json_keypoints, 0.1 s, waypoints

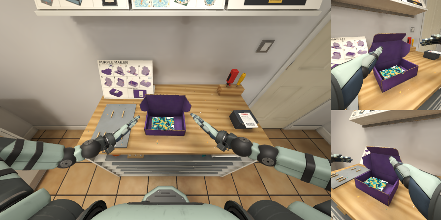R 396 -128 1041, 8 79 -61, 96 10 25, 25, tips 47 87 62, 23 121 81, 4 129 86, -15 122 82. L 395 135 1019, 8 -80 -60, -96 10 -26, 25, tips 46 -87 62, 23 -121 81, 4 -129 85, -15 -122 81. Base. Head 0 50. Camera 130 0 1521, 64 0 -77, 0 -100 0
{"right": {"points": [386.5, -223.4, 1113.9, 374.1, -130.5, 1035.7, 417.0, -126.1, 1046.8], "thumb": [47.0, 87.5, 62.0], "index": [22.5, 120.8, 81.4], "middle": [3.8, 128.5, 85.5], "ring": [-15.2, 121.6, 82.0]}, "left": {"points": [385.7, 230.0, 1091.0, 373.2, 136.9, 1013.0, 416.6, 132.2, 1024.6], "thumb": [46.4, -87.4, 62.4], "index": [22.6, -121.2, 80.9], "middle": [3.7, -129.1, 85.4], "ring": [-14.7, -122.1, 81.5]}, "base": [0.0, 0.0, 0.000], "head": [0.002, 0.874]}

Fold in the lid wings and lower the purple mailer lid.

{"right": {"points": [386.0, -223.0, 1114.0, 369.5, -130.8, 1034.5, 420.8, -125.4, 1047.9], "thumb": [66.0, 59.5, 80.0], "index": [19.5, 106.8, 94.4], "middle": [3.7, 117.5, 95.5], "ring": [-14.2, 116.6, 87.0]}, "left": {"points": [385.5, 230.1, 1090.7, 372.9, 136.9, 1012.7, 416.8, 132.3, 1024.5], "thumb": [46.0, -87.6, 62.4], "index": [22.1, -121.5, 80.3], "middle": [3.8, -129.1, 85.5], "ring": [-14.9, -121.8, 82.1]}, "base": [-0.3, -0.2, 0.000], "head": [0.005, 0.873]}
